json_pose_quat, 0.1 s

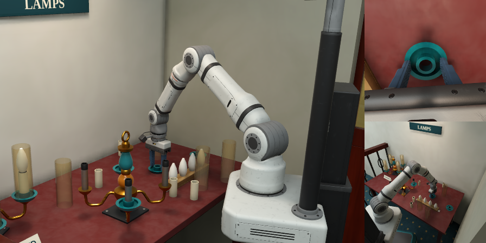R 502 -389 26, 0 0 -100, 87 -50 -1, 54. Camera 92 1384 809, 16 -94 -30, -98 -18 4
{"arm": {"position": [0.502, -0.389, 0.026], "rotation": [0.002, -0.866, -0.500, 0.001], "gripper": 0.054}}

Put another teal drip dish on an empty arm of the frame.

{"arm": {"position": [0.502, -0.389, 0.027], "gripper": 0.032}}
